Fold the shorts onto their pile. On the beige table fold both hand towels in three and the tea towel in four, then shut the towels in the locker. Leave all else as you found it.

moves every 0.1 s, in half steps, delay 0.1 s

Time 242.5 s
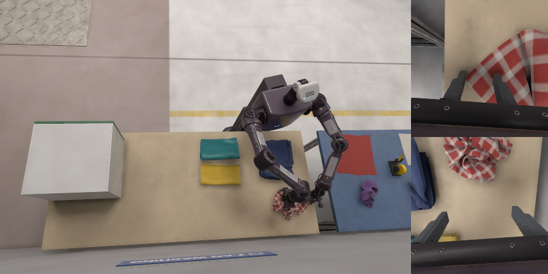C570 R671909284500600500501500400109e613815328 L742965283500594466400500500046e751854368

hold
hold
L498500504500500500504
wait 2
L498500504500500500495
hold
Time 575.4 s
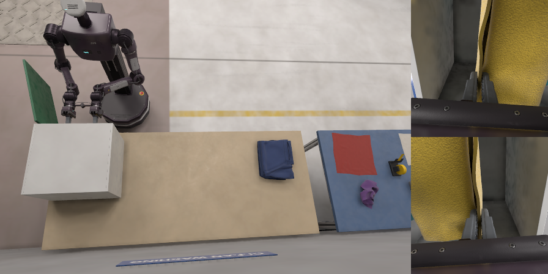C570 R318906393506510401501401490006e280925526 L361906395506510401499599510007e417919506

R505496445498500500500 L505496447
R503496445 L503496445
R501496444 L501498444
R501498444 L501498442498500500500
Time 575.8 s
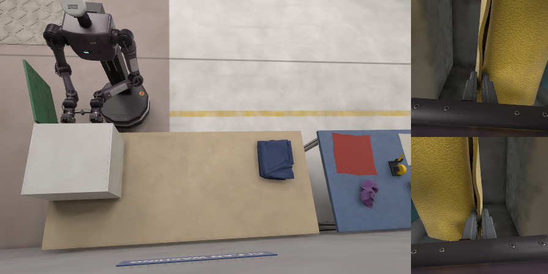C570 R319906380505509401501400491006e283923515 L362905382506509401499600509007e414916500

R499498444498500500500 L498496440
R499498444 L498496440
R497496448 L497498444
R499496470 L499498468
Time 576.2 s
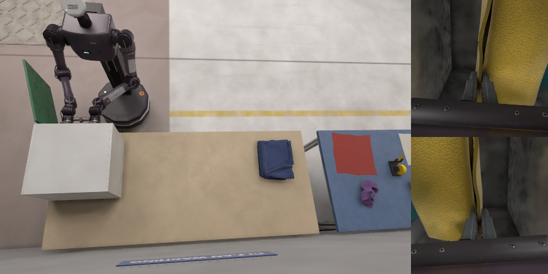C570 R319906366505509401501400491006e286919504 L362905368506509401499600509007e410912493

hold
L501496506
hold
hold
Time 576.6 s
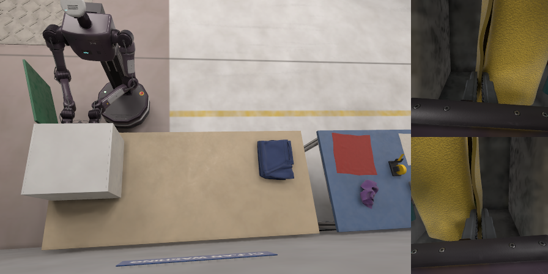C570 R319905362506509401501400491006e287918501 L362905364506509401499600509007e408910491

hold
hold
hold
hold
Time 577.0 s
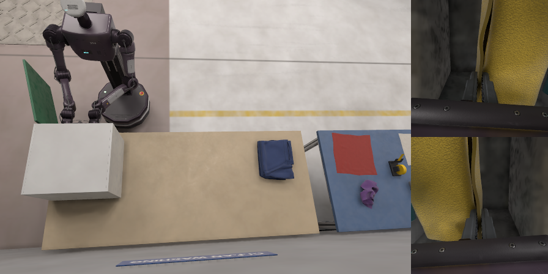C570 R319906362506509401501400491006e287918501 L362906364506509401499600509007e408910491

hold
hold
hold
hold
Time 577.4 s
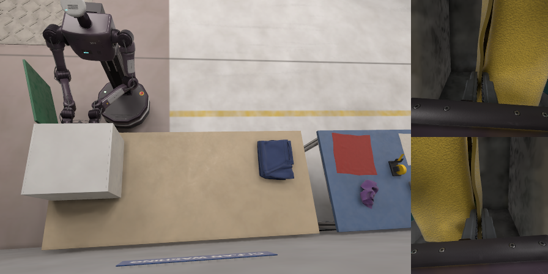C570 R319905362506509401501400491006e287918501 L362905364506509401499600509007e408910491

R501498472 L503498472
R503498442 L505498441
R504500433 L504500433
R503504443502500500500 L503504443502500500500
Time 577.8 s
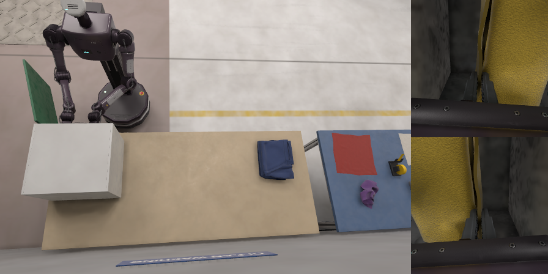C570 R320905356506509401501400491006e289915495 L362905358506509401499600509007e405907487

R502502460 L502500460
R504500474 L501500472502500500500
R501508486504500500500 L502510484504500500500
R499520492510500501500 L501520494508500501500
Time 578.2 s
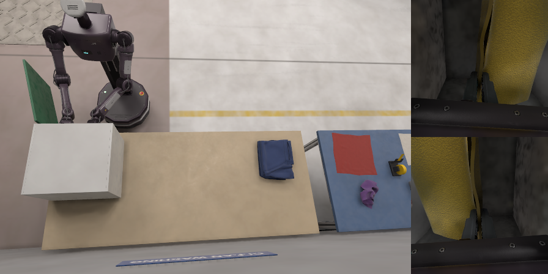C570 R320907345506510401501401490006e292909487 L363907347506510401500599510007e400901481

R502536496514500501500 L502536498514500501500
R502548502516500500500e515492491 L502546502518500500500
R501548508518500500500 L501546508518500500500
R500542516520500502500 L502542516520500502500
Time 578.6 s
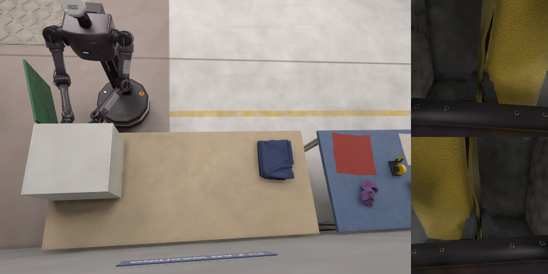C570 R320914343506520402501402480006e294907485 L363915345506520402499598520007e398899480

R498536524520500502500 L500538526520500502500
R499538532520500500500 L501536532520500500500
R500538538520500500500 L499536536520500500500
R498534538520500502500 L500536540520500500500
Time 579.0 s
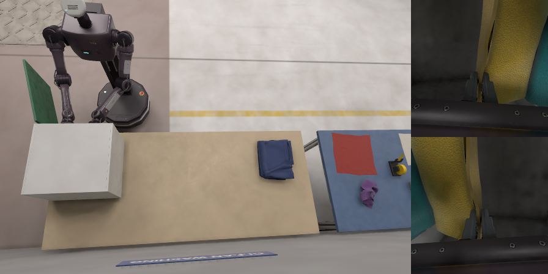C570 R320924348505534406502406466006e294909488 L362924349506534406498594534007e399902482

R498536538520500502500 L502534540520500500500
R500536538520500500500 L501534536520500502500
R499536536522500500500 L499536534522500502500
R499534532522500502500 L499536534522500500500
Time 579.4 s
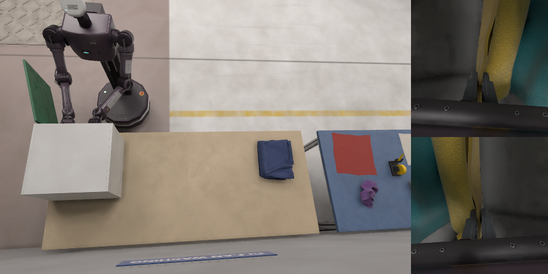C570 R320932356505548412502412452006e292912492 L362932357505548412497588548007e400906486

R499536532522500502500 L499536534520500500500
R499536534522500502500 L499536534520500502500
R499534534520500500500 L499534534522500502500
R499536532520500500500 L501536532522500500500
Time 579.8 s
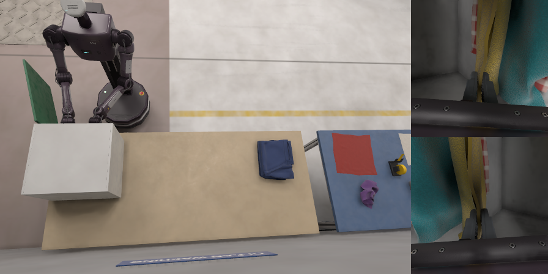C570 R319940363504562422504421438006e292913494 L362940364504561421496579561007e400908488

R499538530522500502500 L501536530520500500500
R501534528520500502500 L501536528518500500500
R500520518 L500522520512500501500
R499506508504500500500
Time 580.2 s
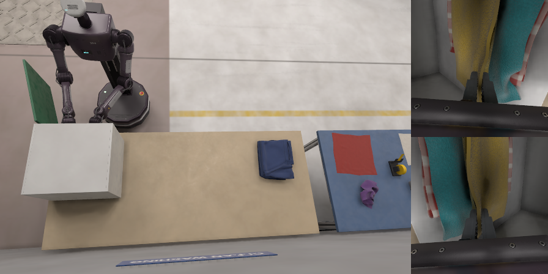C570 R319949369504573432504432427006e293914495 L361949370504573431496569573007e399909490

hold
hold
hold
hold
R502498502 L502498500
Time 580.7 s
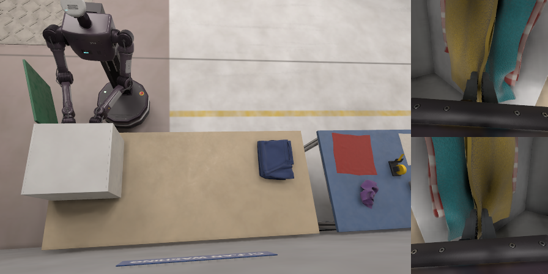C570 R319950370504574433504433426006e293914495 L361950371504574433496567574007e399909490

R502498500 L502500500
hold
hold
hold
R499502512498500500500 L501502510496500500500
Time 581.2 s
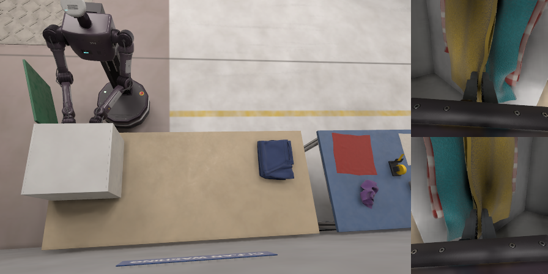C570 R319950369504574433504433426006e293914494 L361950371504574433496567574007e399909490

R498506520494500501518e502512520 L502504518494500501518
R498500522e502512520 L502498524
R500490522498500500527 L500490522498500498527
R500486522 L500488522
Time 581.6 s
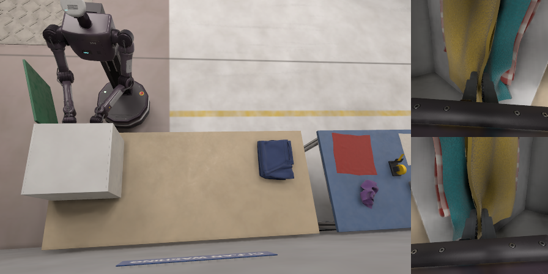C570 R319950372504572431504431428006e293916498 L361950374503572431496569572014e400912493

R500486522500500500528 L500486522
R500484524 L500484524
R500482524 L500484522
R498484522 L500484522
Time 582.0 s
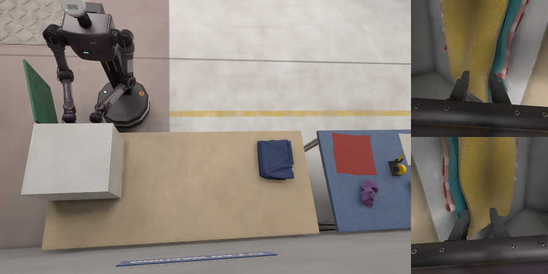C570 R318947377504572431504430428034e291919502 L361948378504572431496570572034e403914495

R498484520 L500484522
R500484522 L500482522500500500503
R500482522 L500482522
R500482520500500500503 L498482522
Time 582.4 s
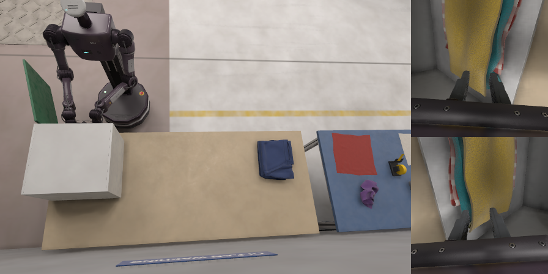C570 R318944381504572431504431428034e290920505 L361944383504572431496569572034e406915497

R500482520 L500482522
R500480520 L500482520
R500480520 L500480518
R500482520 L500480518
